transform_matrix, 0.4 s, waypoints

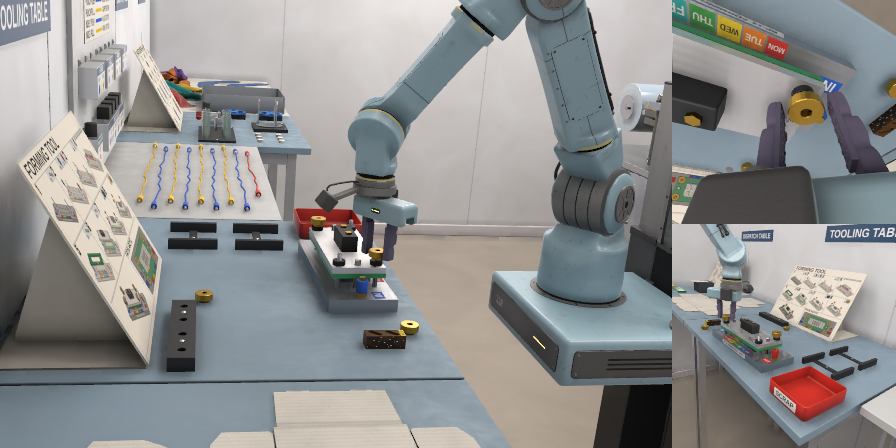R 458 38 89, 0 0 -100, -59 81 0, 35. Base. Camera 748 1255 480, -18 -94 -27, -98 17 7
matrix: -0.810 -0.586 -0.001 0.458 -0.586 0.810 0.000 0.038 0.001 0.000 -1.000 0.089; gripper: 0.035
base: 0.000 0.000 0.000

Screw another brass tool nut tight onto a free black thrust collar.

matrix: -0.031 -1.000 0.000 0.465 -1.000 0.031 -0.001 0.051 0.001 0.000 -1.000 0.089
base: 0.000 -0.001 0.000
